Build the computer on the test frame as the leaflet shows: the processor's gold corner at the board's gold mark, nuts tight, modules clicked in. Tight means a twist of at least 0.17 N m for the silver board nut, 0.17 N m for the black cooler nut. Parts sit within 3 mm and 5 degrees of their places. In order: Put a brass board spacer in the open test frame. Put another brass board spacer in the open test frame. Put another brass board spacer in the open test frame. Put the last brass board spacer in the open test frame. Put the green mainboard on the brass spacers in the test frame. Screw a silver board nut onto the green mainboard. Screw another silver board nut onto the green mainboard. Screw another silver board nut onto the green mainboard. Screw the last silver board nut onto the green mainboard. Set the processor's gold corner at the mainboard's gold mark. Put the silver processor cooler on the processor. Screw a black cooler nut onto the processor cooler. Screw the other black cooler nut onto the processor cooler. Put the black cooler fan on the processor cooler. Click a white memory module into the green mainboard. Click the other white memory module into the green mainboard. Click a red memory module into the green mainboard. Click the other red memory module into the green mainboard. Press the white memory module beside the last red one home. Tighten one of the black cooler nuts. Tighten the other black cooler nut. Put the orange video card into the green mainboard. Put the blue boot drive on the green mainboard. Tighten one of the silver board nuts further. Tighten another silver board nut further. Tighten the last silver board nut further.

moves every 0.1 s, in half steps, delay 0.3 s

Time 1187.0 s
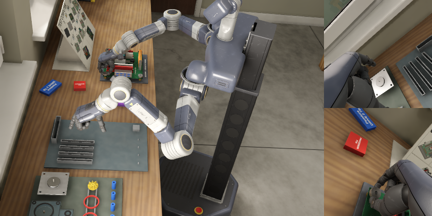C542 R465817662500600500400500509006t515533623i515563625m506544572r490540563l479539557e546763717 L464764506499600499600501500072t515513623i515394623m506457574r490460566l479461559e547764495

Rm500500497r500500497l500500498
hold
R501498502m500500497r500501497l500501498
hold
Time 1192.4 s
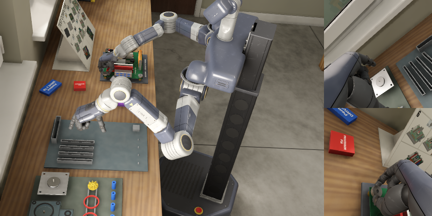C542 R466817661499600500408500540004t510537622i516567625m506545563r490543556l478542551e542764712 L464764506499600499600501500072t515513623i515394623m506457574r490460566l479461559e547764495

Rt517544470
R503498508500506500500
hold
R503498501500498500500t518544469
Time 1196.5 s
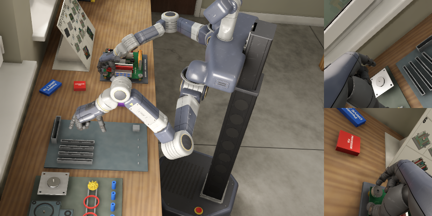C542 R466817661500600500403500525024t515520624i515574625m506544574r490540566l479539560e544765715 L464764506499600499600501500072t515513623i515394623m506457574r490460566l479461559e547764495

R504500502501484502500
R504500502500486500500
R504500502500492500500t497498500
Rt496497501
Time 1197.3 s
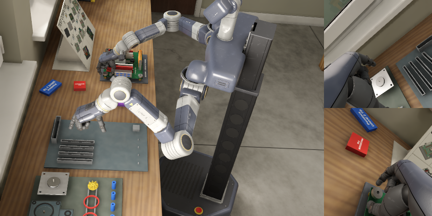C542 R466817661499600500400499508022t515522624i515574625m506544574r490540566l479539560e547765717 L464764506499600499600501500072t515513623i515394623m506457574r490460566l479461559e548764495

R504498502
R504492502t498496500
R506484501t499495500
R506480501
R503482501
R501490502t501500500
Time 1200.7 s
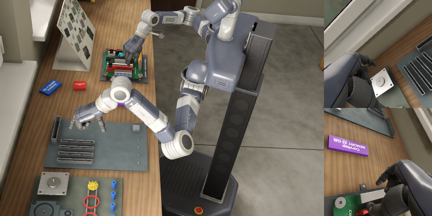C542 R501798663492600503447498415024t515520625i515574625m506544574r490540566l479539560e573764735 L465764506499600499600501500072t515513623i515394623m506457574r490460566l479461559e547765495

R534530504503472501500
R518550502503480501500e511528498
R508558502500490500500e508528494
R503554501e508528494
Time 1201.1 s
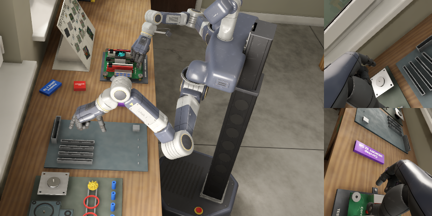C542 R510801664490599503470499405024t515520625i515574625m506544574r490540566l479539560e577770736 L465764506499600499600501500072t515513623i515394623m506457574r490460566l479461559e547764495

R503532501500500500500
R503510501
hold
hold
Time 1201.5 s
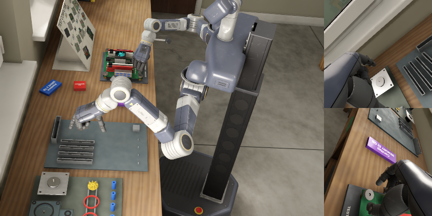C542 R510812664490599502474499403024t515520625i515574625m506544574r490540566l479539560e579775735 L464764507499600499600501500072t515513623i515394623m506457574r490460566l479461559e547765495

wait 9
Rt500505500i500496500
hold
Rt500501500i500499500
Rt500510498i501491498m500500499r500500499l500500499
Rt500501500i500498500m500500501r500500501l501500500
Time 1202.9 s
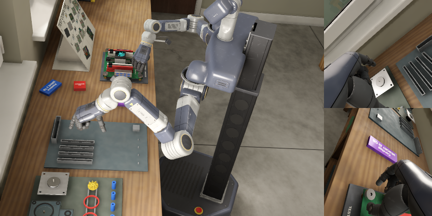C542 R510812664490599502474500403021t515522625i515572625m506544574r490540566l479539560e579775735 L464764506499600499600501500072t515513623i515394623m506457574r490460566l479461559e547764495

R500510500t501510498i501491499m500500499r500500499l500500499
R499520498t500497501i499503501m500500501r500500501l500500501
R501522497
R502518499
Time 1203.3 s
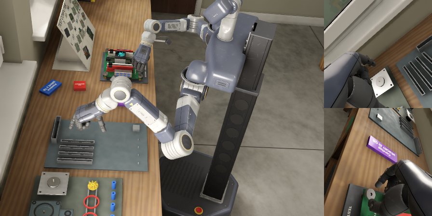C542 R510812664490599502474500403013t515528624i516567625m506543574r490540566l479539559e579776735 L465764506499600499600501500072t515513623i515394623m506457574r490460566l479461559e547764495

hold
R503502501t500499500
hold
hold
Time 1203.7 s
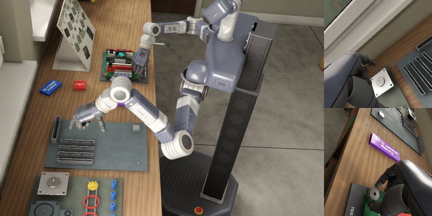C542 R510816663490599502474500403016t515526625i515569625m506544575r490540566l478539560e580778734 L464764506499600499600501500072t515513623i515394623m506457574r490460566l479461559e547764495

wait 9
Rt500503500i500499500
Rt500506500i500495500
hold
Rt500501500i500495500
Ri500495500
Ri500495500
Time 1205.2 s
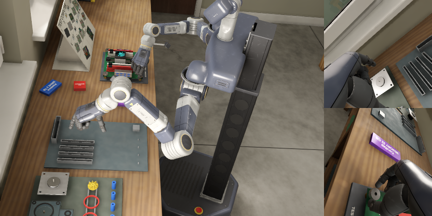C542 R510817663490599502474500403012t515528625i515567625m506544575r490540566l478539560e580778734 L464764506499600499600501500072t515513623i515394623m506457574r490460566l479461559e547764495

Rt500505499i500498499
Rt502520494i503484494m500500498r500501498l501500498
Rt503534487i505472487m500500497r500500497l501500497
Rt505540481i507465481
Rm500500497r500500497l501500497
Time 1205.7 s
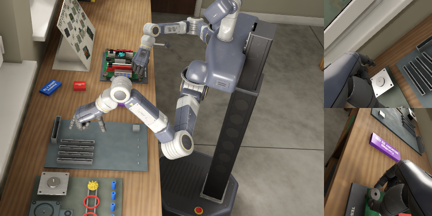C542 R510817663490599502474500403009t515528625i515562625m506544574r490540566l479539560e580778734 L464764506499600499600501500072t515513623i515394623m506457574r490460566l479461559e547764495

Rm500500497r500500497
Rm500500497l501500497
Rm500500497r500500497
hold
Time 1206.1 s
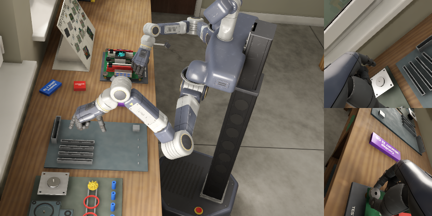C542 R510817664490599502474500403007t515531624i516561625m506544570r490540562l479539556e580778734 L465764507499600499600501500072t515513623i515394623m506457574r490460566l479461559e547764495

Rm500500497r500500497l500500498
hold
R502498499500506500500t506538482m500500497r499501498l500501498
R502498499500512500500
R502498499501516502500m500501497l500501499
R500498500501518502500
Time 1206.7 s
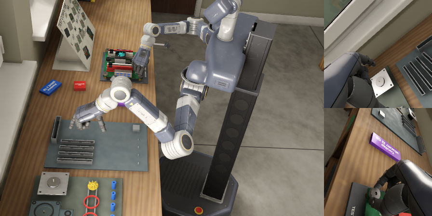C542 R510817664490599502473500404007t515531624i516561625m507544566r491540558l479539553e580778734 L465764507499600499600501500072t515513623i515394623m506457574r490460566l479461559e547764495

R500498500500520500500r500501499l500501499e508492504
R500498500500520500500
R500498500498514501500t509538482r500501499l500501499
hold
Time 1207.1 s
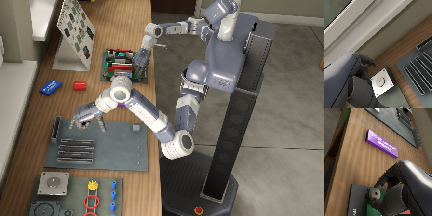C542 R510817664490599504462500408007t513531624i516561625m507545563r490541557l479541552e582777735 L465764507499600499600501500072t515513623i515394623m506457574r490460566l479461559e547764495

Rt511538481i506466482r500502499
hold
hold
Rt512539481
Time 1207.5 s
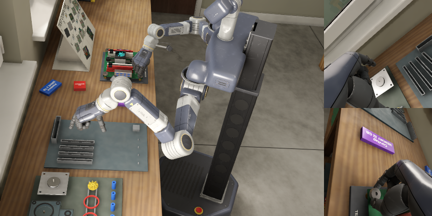C542 R510817663491599504455499411007t511531624i517561625m507545563r490542556l478542551e583777735 L465764507499600499600501500072t515513623i515394623m506457574r490460566l479461559e547764495

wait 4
Rt513539481
hold
hold
hold
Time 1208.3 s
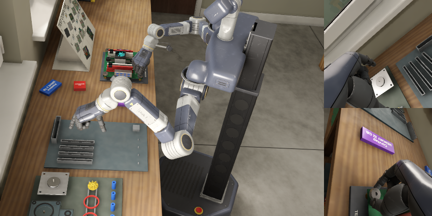C542 R510817663491599504455499411008t512530624i516561625m507545563r490543556l478542551e583777735 L465764507499600499600501500072t515513623i515394623m506457574r490460566l479461559e547764495

hold
hold
hold
hold
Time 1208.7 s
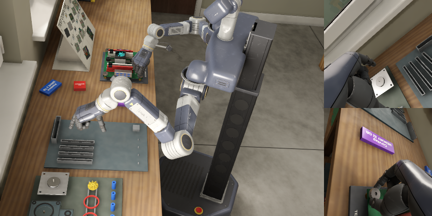C542 R510817664490599504455499411008t513530624i516561625m507545563r490543556l478542551e583777735 L465764507499600499600501500072t515513623i515394623m506457574r490460566l479461559e547764495

Rt513539480i507467483
hold
hold
hold
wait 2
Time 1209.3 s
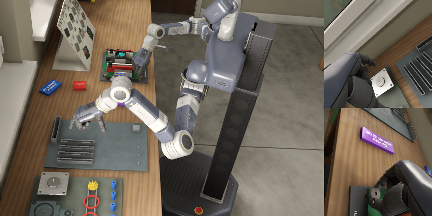C542 R510817664490599504455499411008t515530624i515561625m507545563r490543556l478542551e583777735 L464764507499600499600501500072t515513623i515394623m506457574r490460566l479461559e547764495

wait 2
R502498499500508500500
R502498499500516500500
R502498499500520500500
R502498499500520500500
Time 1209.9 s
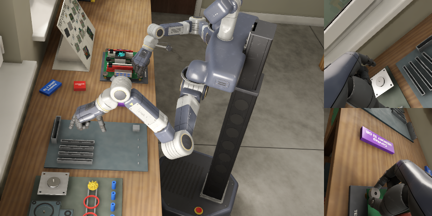C542 R510817664490599504454499411008t516530624i515561625m507545563r490543556l478542551e583777735 L464764507499600499600501500072t515513623i515394623m506457574r490460566l479461559e547764495

R502498499500520500500
R502498499500520500500e501490504
hold
hold
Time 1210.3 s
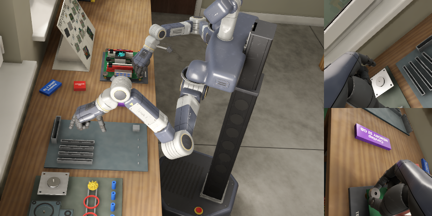C542 R510817664491599506443500418008t516530624i515561625m507545563r490543556l478542551e583777735 L465764507499600499600501500072t515513623i515394623m506457574r490460566l479461559e547764495

hold
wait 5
R500498500500510500500
R500498500500518500500
R501498502500520500500
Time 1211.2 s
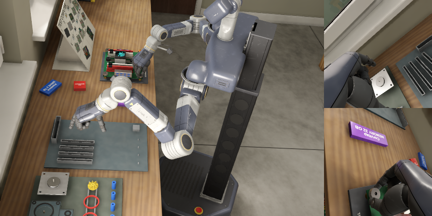C542 R510817664492599506438500422008t515530624i515561625m507545563r490543556l478542551e583776736 L465764507499600499600501500072t515513623i515394623m506457574r490460566l479461559e547764495

R501498502500522500500
R501498502501522502500
R501498502501518502500
R501498502500512500500
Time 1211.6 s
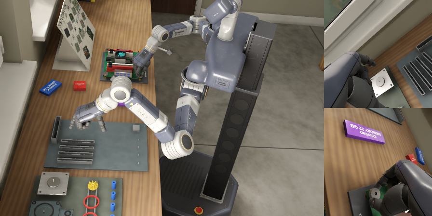C542 R510817664493600507430500429008t514530624i515561625m507545563r490543556l478542551e583776736 L465764507499600499600501500072t515513623i515394623m506457574r490460566l479461559e547764495

hold
hold
hold
hold
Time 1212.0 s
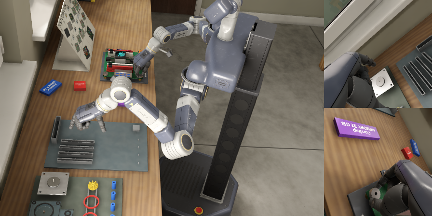C542 R510817663494599508423500436008t514530624i515561625m507545563r490543556l478542551e583777735 L465764506499600499600501500072t515513623i515394623m506457574r490460566l479461559e547764495

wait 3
R501498502500510500500
R501498502500518500500
R501498502500520500500t514540480i507467483
R501498502500520500500
R501498502501520502500
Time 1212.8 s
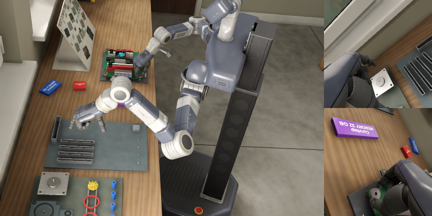C542 R510817663494599508419500441008t513530624i515561625m507545563r490543556l478542551e583777735 L465764506499600499600501500072t515513623i515394623m506457574r490460566l479461559e547764495

R501498502501520502500e489498498
R501498502500514500500
hold
Rt516540480
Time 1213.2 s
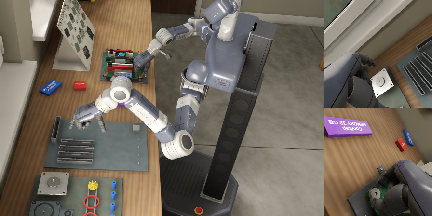C542 R510817664495599509412500452008t512530624i516561625m507545563r490543556l478542551e581778734 L465764506499600499600501500072t515513623i515394623m506457574r490460566l479461559e547764495

hold
hold
Rt517540479
hold
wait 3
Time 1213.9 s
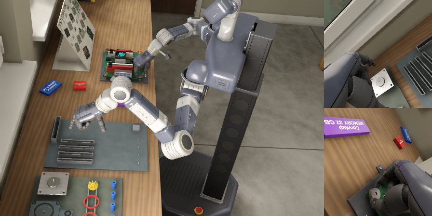C542 R510817664495599509411500454008t512530624i517561625m507545563r490543556l478542551e581778734 L465764506499600499600501500072t515513623i515394623m506457574r490460566l479461559e547764495

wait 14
Rt510522493i502482494
Rt500499500i500499500
Rt500498500i500501500
Rt501498500i500503500
Rt501497500i500503500
Rt502494500i500506500m500499503r500499502l500499501
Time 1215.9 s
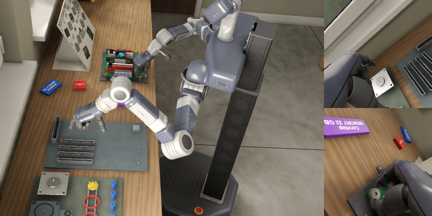C542 R510816663495599509411500454011t511528624i517563625m507545563r490543556l478542551e581778734 L464764506499600499600501500072t515513623i515394623m506457574r490460566l479461559e547764495

Rt502496500i499506500m500499507r500497503l501497503
Rt502498500i499503500m500498507r500499505l501498505
Rt501501500m500499507r500499504l500499504
Rm500500505r499501505l500500503
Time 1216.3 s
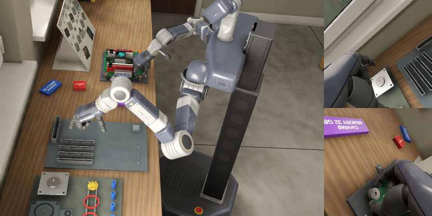C542 R510816664495599509411500455018t513523624i516568625m507544566r490542557l478540552e581778734 L464764507499600499600501500072t515513623i515394623m506457574r490460566l479461559e547764495

Rr500499505l500501503
Ri499500500
Rm500500501r500499503l500500502
Rt501501500
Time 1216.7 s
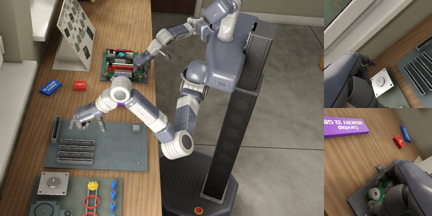C542 R510816664495599509411500455017t514524624i516569625m507543573r490541563l478539557e581778734 L464764506499600499600501500072t515513623i515394623m506457574r490460566l479461559e547764495

hold
Rl501500501
hold
R503500501500490500500
R503500501500476500500
R502500503500466500500
R502498503500464500500
